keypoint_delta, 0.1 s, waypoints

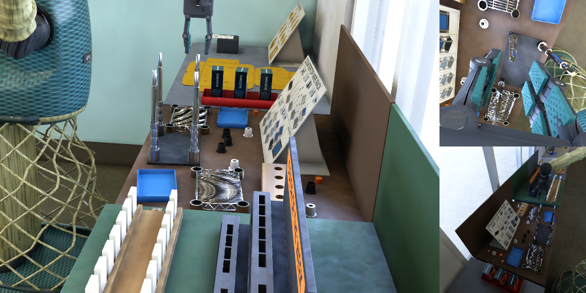R -45 388 1698, 0 100 0, -100 0 3, 40. Base. Camera 753, 2 38 93, 100 -5 0

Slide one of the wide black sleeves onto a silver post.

R500500500500500500500500500 B500500522
